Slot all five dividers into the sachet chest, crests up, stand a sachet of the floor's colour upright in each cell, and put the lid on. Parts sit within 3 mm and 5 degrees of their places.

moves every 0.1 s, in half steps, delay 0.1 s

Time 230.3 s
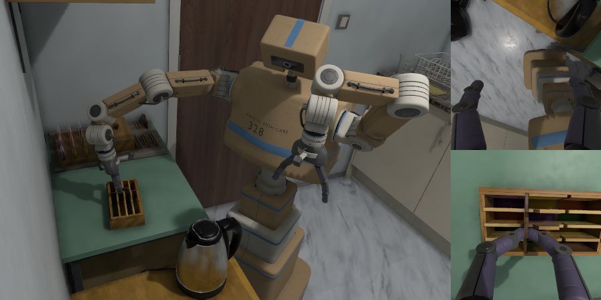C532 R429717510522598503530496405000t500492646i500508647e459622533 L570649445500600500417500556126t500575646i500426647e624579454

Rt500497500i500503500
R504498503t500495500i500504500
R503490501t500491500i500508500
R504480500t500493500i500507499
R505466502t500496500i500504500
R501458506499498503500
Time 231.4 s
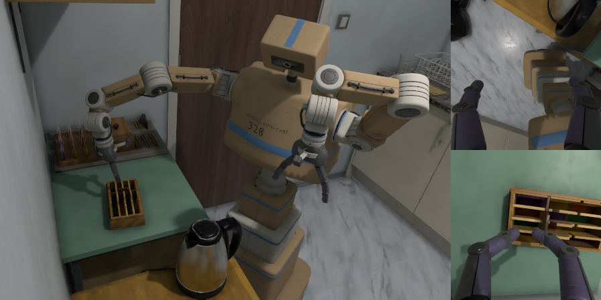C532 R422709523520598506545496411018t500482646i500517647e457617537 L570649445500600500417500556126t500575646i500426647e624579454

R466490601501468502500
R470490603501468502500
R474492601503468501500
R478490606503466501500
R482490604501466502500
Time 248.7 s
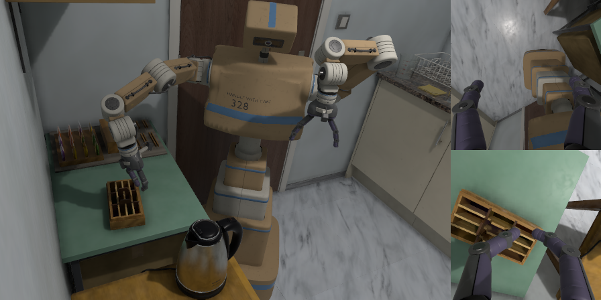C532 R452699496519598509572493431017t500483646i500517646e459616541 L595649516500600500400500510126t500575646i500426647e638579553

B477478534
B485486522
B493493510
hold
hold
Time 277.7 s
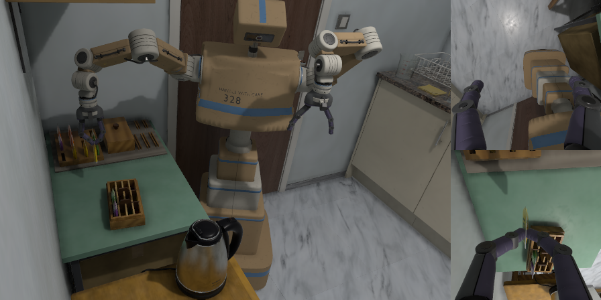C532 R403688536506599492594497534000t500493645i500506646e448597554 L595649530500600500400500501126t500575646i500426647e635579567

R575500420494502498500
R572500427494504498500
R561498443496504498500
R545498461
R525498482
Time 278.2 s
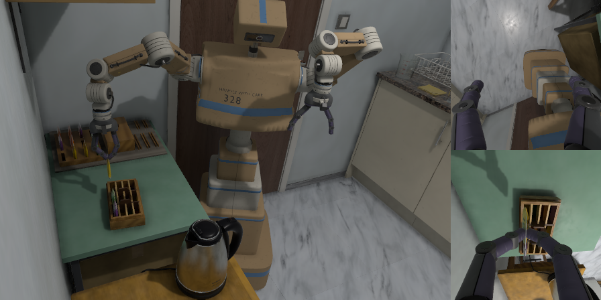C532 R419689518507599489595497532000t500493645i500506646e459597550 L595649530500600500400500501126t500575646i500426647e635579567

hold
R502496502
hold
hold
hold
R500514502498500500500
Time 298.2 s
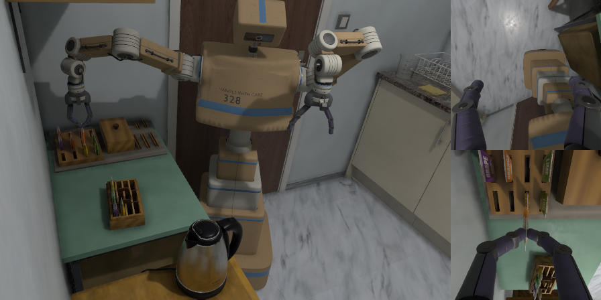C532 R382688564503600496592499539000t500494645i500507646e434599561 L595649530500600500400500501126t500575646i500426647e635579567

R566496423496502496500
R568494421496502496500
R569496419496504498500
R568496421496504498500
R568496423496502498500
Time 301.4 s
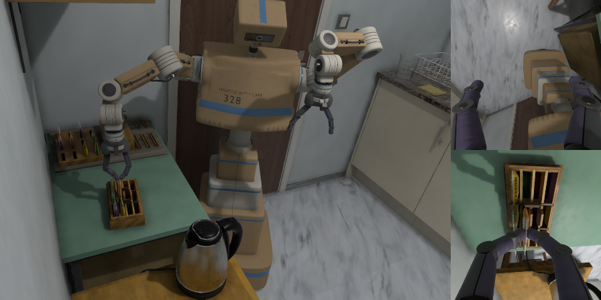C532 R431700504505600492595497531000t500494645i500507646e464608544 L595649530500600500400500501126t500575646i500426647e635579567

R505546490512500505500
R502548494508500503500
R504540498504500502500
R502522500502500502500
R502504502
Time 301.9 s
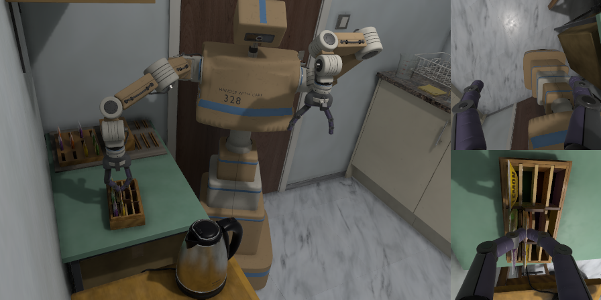C532 R431711502502600501595498531000t500494645i500507646e462617541 L595649530500600500400500501126t500575646i500426647e636579567

hold
hold
R502498502500500498500
R502494504
R502494504500500498500
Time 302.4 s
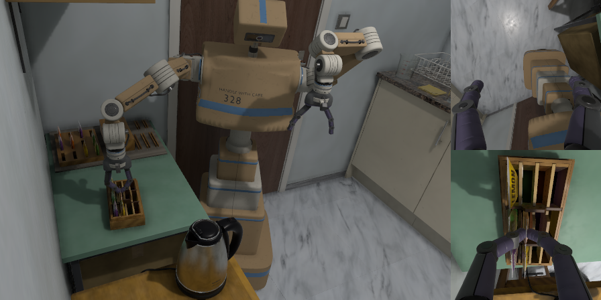C532 R431711502503600501595497531000t500494645i500507646e461617542 L595649530500600500400500501126t500575646i500426647e635579567

hold
R502498502
R502500502
hold
R502498504
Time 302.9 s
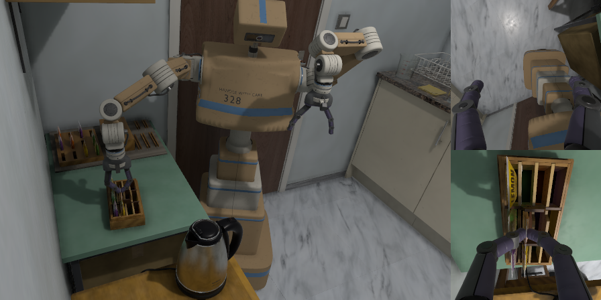C532 R431711502503600501595497531000t500494645i500507646e461617542 L595649530500600500400500501126t500575646i500426647e635579567

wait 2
Rt500511494i500482491
R502500504t500501500i500499500
Rt500498500i500502500
Rt500496500i500504500
Rt500496500i500504500
hold
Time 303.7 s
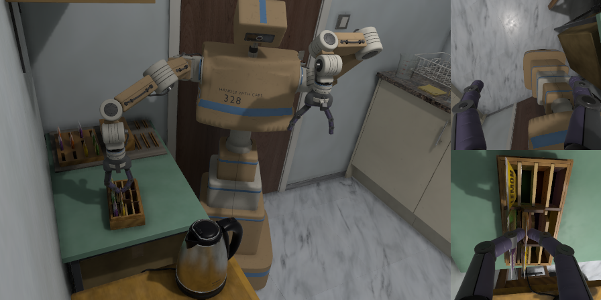C532 R431712502503600501595497531005t500489646i500511646e461617542 L595649530500600500400500501126t500575646i500426647e635579567

Ri500502500
Rt500499500
Rt500498500
R502492502
R502486502
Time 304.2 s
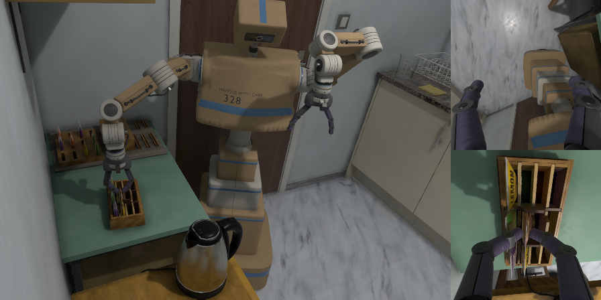C532 R431711502503600501595497531009t500487646i500512647e461617542 L595649530500600500400500501126t500575646i500426647e635579567

R502478502
R500468504i500501500
R500460504
R487464513
R464480529
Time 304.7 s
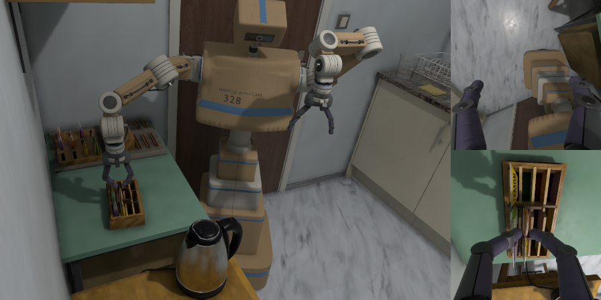C532 R430704503503600501595497531010t500486646i500513647e461612543 L595649530500600500400500501126t500575646i500426647e635579567

R440494547500498500500
R427500560500496500500
R422498568
R424498572500498502500
R430496575500496502500
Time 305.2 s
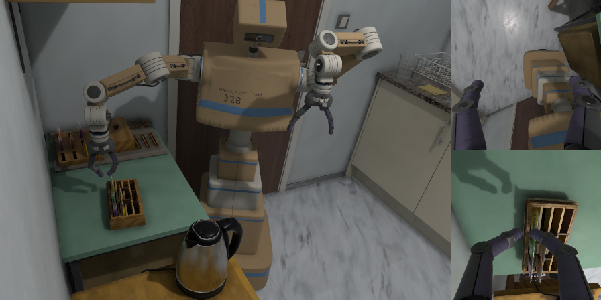C532 R411704518503600501594497533011t500486646i500513647e452611545 L595649530500600500400500501126t500575646i500426647e636579567

R434496577
R437498581502498502500
R441498586502496502500
R447496588
R451496590500498502500
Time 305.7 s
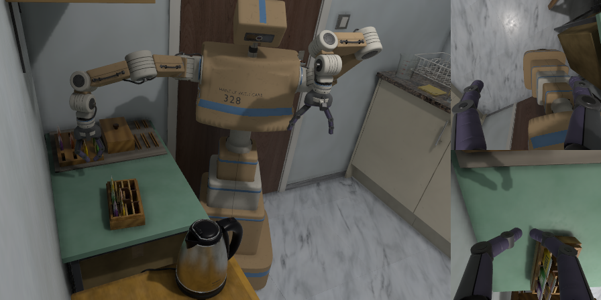C532 R394704540502600501593498536011t500486646i500513647e442612550 L595649530500600500400500501126t500575646i500426647e635579567

R455498593500498502500
R458498595500496502500
R464496598
R470496600500496502500e460498529
R476496600e461496531
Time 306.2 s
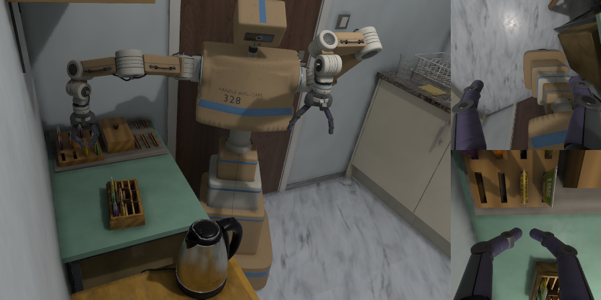C532 R383704565501600500592499539011t500486646i500513647e431612556 L595649530500600500400500501126t500575646i500426647e636579567

R482496601e461502531
R486498603502496500500e461510531
R490498604e463506533
R497498590500498502500e471492534
R501496570500498502500e477486532
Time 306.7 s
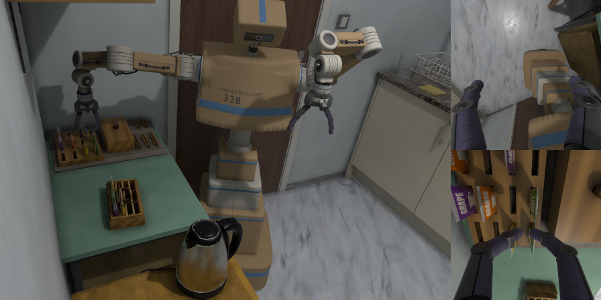C532 R379704591500600500591500541011t500486646i500513647e421612566 L595649530500600500400500501126t500575646i500426647e636579567

R503496542
R502496520
hold
hold
hold
hold
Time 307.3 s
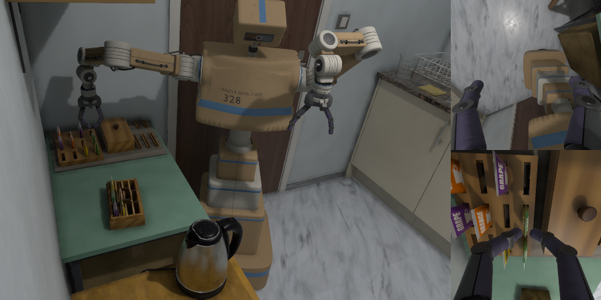C532 R379704597500600500591500542011t500486646i500513647e419611568 L595649530500600500400500501126t500575646i500426647e635579567

hold
R504496500
hold
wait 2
R500512502498498500500t500505500i500495500
R500528502
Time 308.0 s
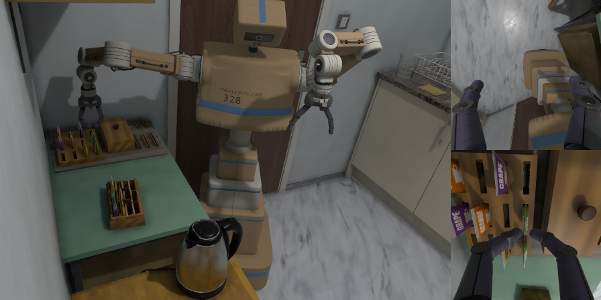C532 R380705596500600500591500542009t500487646i500513647e419612568 L595649530500600500400500501126t500575646i500426647e635579567

R500534502i500495500
R500528500500498502500t500505500i500495500
R502514500i500495500
Rt500506497i500490495
Rt500513492i500477487
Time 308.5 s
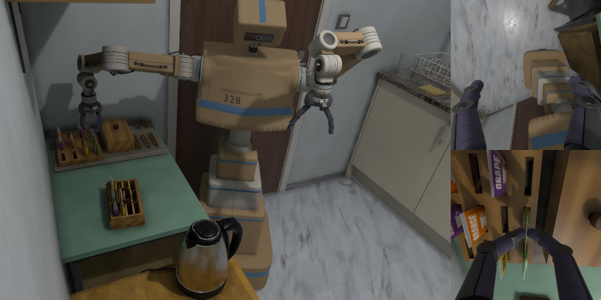C532 R379711596500600500590500543000t500492646i500508647e418615568 L595649530500600500400500501126t500575646i500426647e636579567

Rt500521487i500468478
R502498502
Rt500521488i500469480
hold
hold
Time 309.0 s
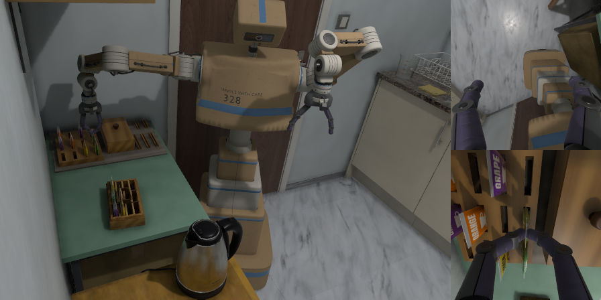C532 R379711596500600500590500543000t500493645i500506646e418616568 L595649530500600500400500501126t500575646i500426647e636579567

R502490502
R502478502
R502456502
R502434502
R502414500e519444508
R502406496e525432512
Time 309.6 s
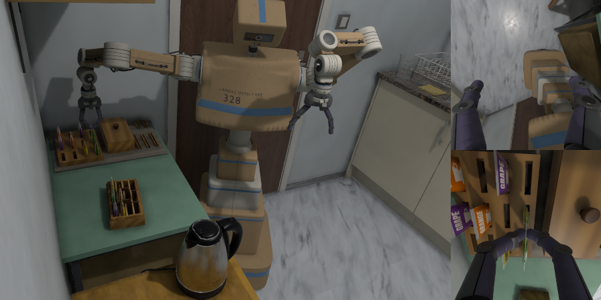C532 R379701596499600500590501543000t500493645i500506646e421607568 L595649530500600500400500501126t500575646i500426647e636579567

R507426464500502498500
R512458429
R517482407500504498500
R524492402500504498500
R530496402500504498500
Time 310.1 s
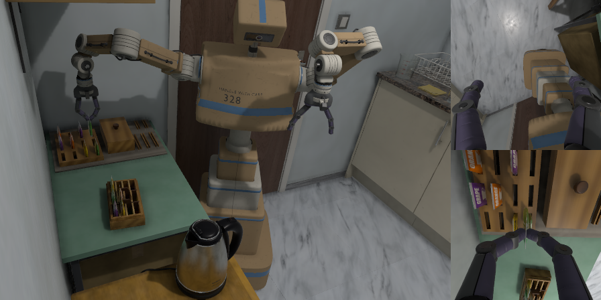C532 R382688580500600500591500541000t500493645i500506646e431600563 L595649530500600500400500501126t500575646i500426647e635579567

R536496402500504500500
R544496403498504500500
R550496406498504498500
R553496410498504498500
R557496414500504500500
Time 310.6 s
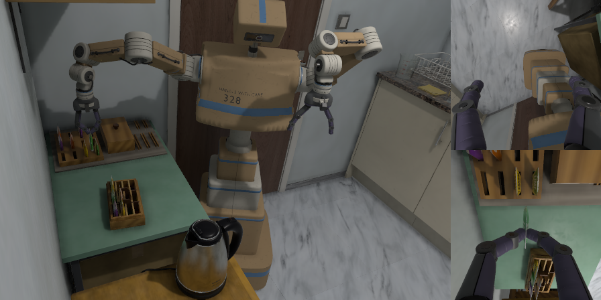C532 R392688554502600501593498538000t500493645i500506646e444599554 L595649530500600500400500501126t500575646i500426647e635579567

R563496415500504500500
R568496421498504498500
R572496425498504498500
R576496428
R580496432500504500500
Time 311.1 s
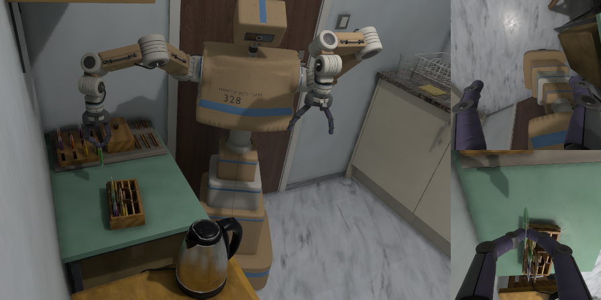C532 R410688532502600501594498534000t500493645i500506646e458598549 L595649530500600500400500501126t500575646i500426647e635579567

R579496436500504498500
R568496451
R549496468498502498500
R527496484
hold
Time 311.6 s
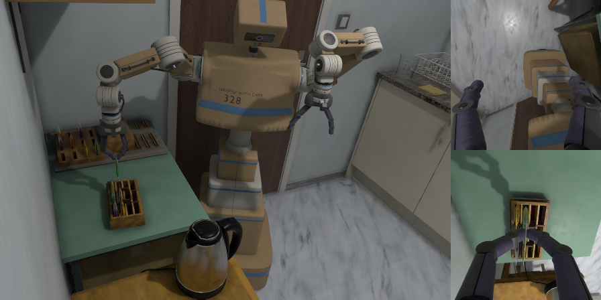C532 R427688518503600501595497532000t500493645i500506646e467598548 L595649530500600500400500501126t500575646i500426647e635579567

hold
hold
hold
R498512502500500502500
R496528502500500504500
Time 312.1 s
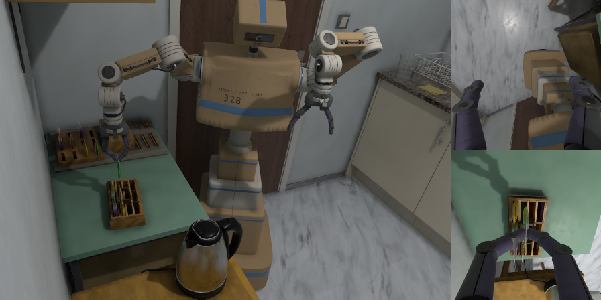C532 R427688518503600501595497532000t500493645i500506646e467599548 L595649530500600500400500501126t500575646i500426647e636579567

R498532502
R500530502
R502526504
R502520502
R502518498
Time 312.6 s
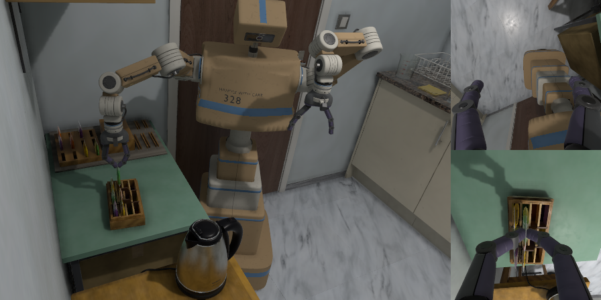C532 R426697518502600501595498532000t500493645i500506646e467604545 L595649530500600500400500501126t500575646i500426647e636579567

R502520496
R502522498
R502522502
R502530504
R500536504
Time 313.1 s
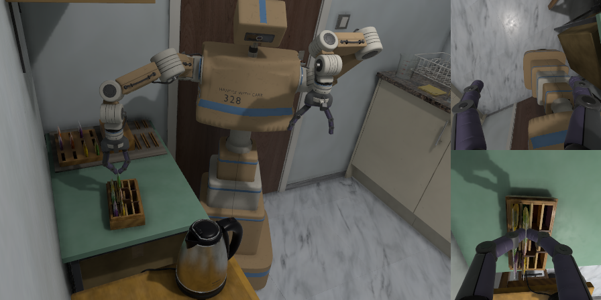C532 R426703517502600501595498532000t500493645i500506646e467609543 L595649530500600500400500501126t500575646i500426647e636579567

R500538506
R500532504
R502518504
R502504502
hold
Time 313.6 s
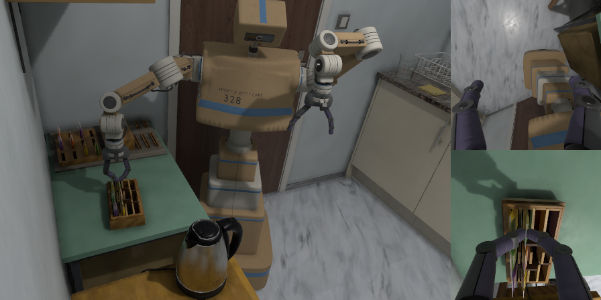C532 R426711517502600501595498532000t500493645i500506646e466613542 L595649530500600500400500501126t500575646i500426647e636579567

hold
Rt500516492i500476487
Rt500506497i500491496
R502500502t500499500i500501500
Rt500497500i500503500
Rt500496500i500503500
hold
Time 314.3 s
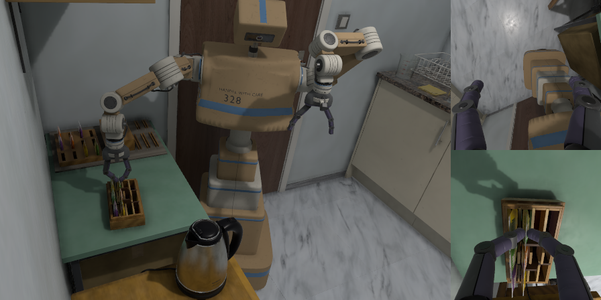C532 R426712517502600501595498532003t500490645i500510646e466614542 L595649530500600500400500501126t500575646i500426647e635579567

R500498502
Ri500501500
Rt500499500i500502500
R502492502
R502488502t500498501
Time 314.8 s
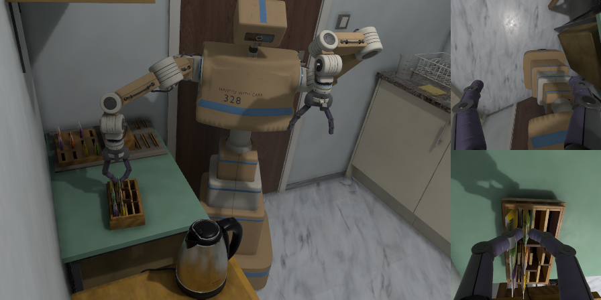C532 R426712517502600501595498532007t500488645i500512646e466613542 L595649530500600500400500501126t500575646i500426647e636579567

R502482502
R502474504
R502464502i500501500
R498460506
R472472524
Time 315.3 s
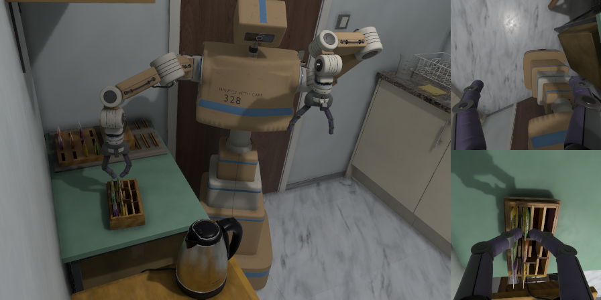C532 R426705518502600501595498532010t500486646i500513646e467609543 L595649530500600500400500501126t500575646i500426647e635579567

R446488544498498500500
R429498563496496500500
R424498574494494500500
R425498582496494500500
R431498587496496500500
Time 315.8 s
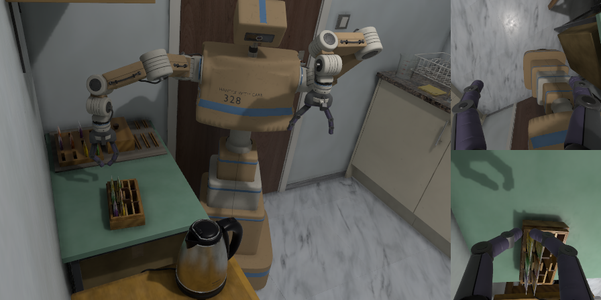C532 R408704534502600497593499535010t500486646i500513646e454609546 L595649530500600500400500501126t500575646i500426647e636579567

R437498591496496500500
R442498596496494500500
R450498600496494500500
R458498603496496500500
R465496608496496500500
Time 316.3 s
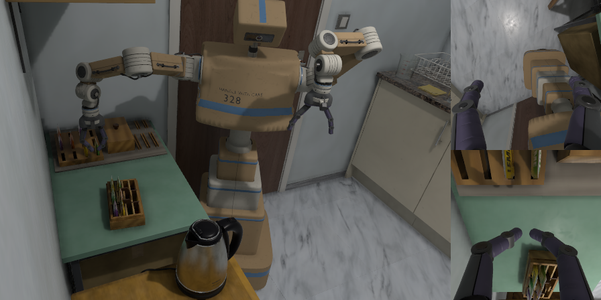C532 R393704559503600493592500540010t500486646i500513646e437610553 L595649530500600500400500501126t500575646i500426647e636579567

R474496602496494500500e443498542
R481498587496496500500e453490542
R489498563498496500500e465486537
R497498534500498500500
R501496510
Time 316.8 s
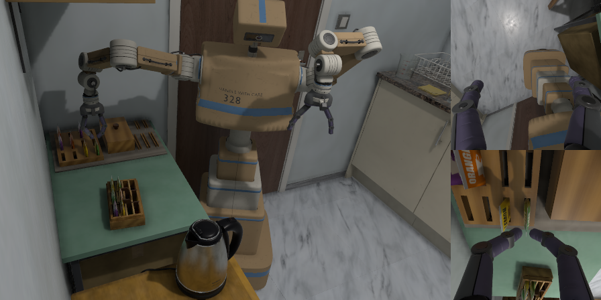C532 R388704578504599490590500543010t500486646i500513646e426608563 L595648530500600500400500501126t500575646i500426647e636579567

hold
hold
R500512502t500505500i500496500
R500526504
R500530504t500505500
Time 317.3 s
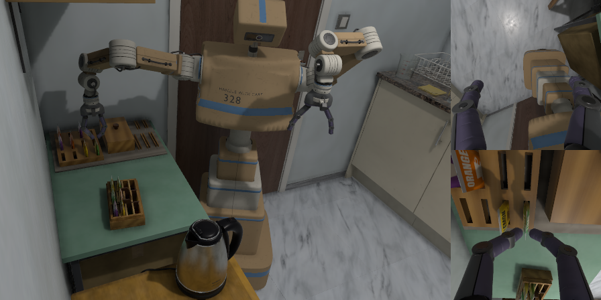C532 R388707579504599491590500543005t500490646i500511646e425610563 L595649530500600500400500501126t500575646i500426647e636579567

R502526500500498500500t500505500i500496500
R502514500t500504500i500496500
Rt500501500i500499500
Rt500508496i500487494
Rt500517490i500475485
Rt500523486i500468479
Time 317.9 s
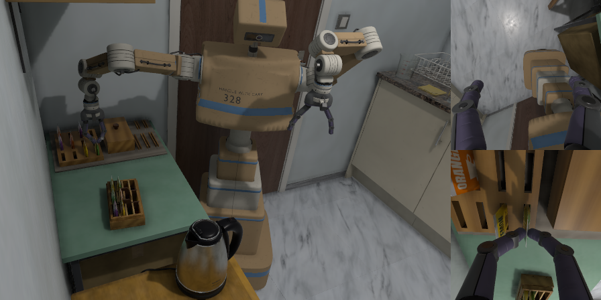C532 R388711578505599491590500544000t500493646i500509646e424612563 L595649530500600500400500501126t500575646i500426647e636579567

Rt500521487
hold
Ri500469481
R502488502
R502478502
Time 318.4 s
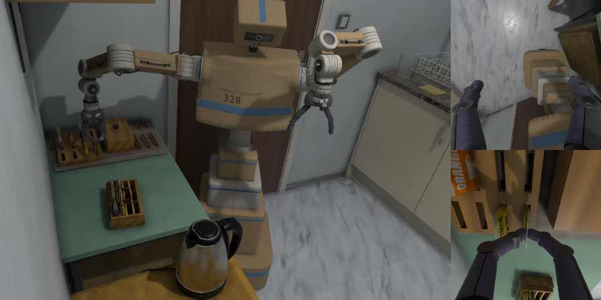C532 R388711578505599491590500544000t500495645i500508645e424612563 L595649530500600500400500501126t500575646i500426647e636579567

R502458500
R502438496
R504424476500502500500
R506418452
R507428430500502498500
